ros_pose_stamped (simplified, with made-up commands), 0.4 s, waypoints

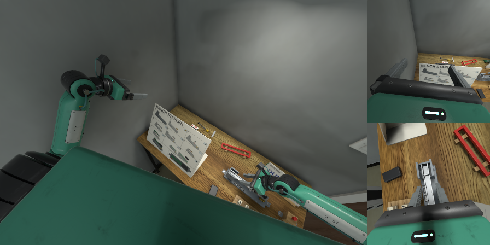R 399 -235 83, 17 51 -84, 92 -38 -5, 37. L 492 375 474, 77 -29 -57, -41 -91 -9, 110. Base. Camera 123 24 836, 57 20 -80, 32 -95 0
right_pose: {position: {x: 0.3992, y: -0.2355, z: 0.0832}, orientation: {x: -0.802, y: -0.526, z: -0.220, w: 0.177}}
right_gripper: {position: 0.0369}
left_pose: {position: {x: 0.4916, y: 0.3748, z: 0.4744}, orientation: {x: 0.860, y: -0.206, z: 0.462, w: 0.060}}
left_gripper: {position: 0.1100}
base: {forward: 0.0000, left: 0.0000, turn_left: 0.000}

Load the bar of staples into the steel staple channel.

right_pose: {position: {x: 0.4369, y: -0.2074, z: 0.1121}, orientation: {x: -0.836, y: -0.450, z: -0.160, w: 0.269}}
left_pose: {position: {x: 0.4920, y: 0.3748, z: 0.4744}, orientation: {x: 0.861, y: -0.206, z: 0.462, w: 0.061}}
base: {forward: 0.0000, left: 0.0002, turn_left: 0.000}
